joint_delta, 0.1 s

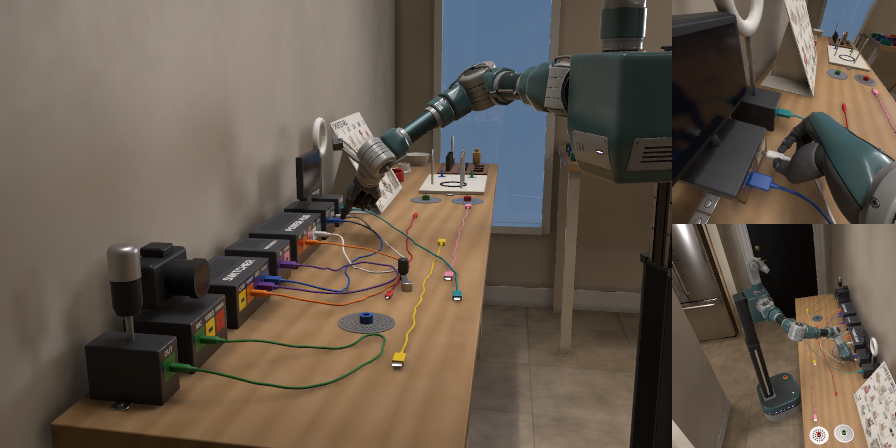R joints 96 80 -125 96 -139 75 -21, 471 -578 56, 45 -19 -87, -40 -92 -1, 1, tips 15 35 124, 16 57 125, 7 45 63, -10 43 56, -22 42 51. Torso joints 739. Base. Camera 708 1234 454, -11 -97 -23, -99 12 -2

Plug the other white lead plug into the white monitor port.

R498491502489505497498499t501510497i502489496m500500501r500500500l500500500 B500500500
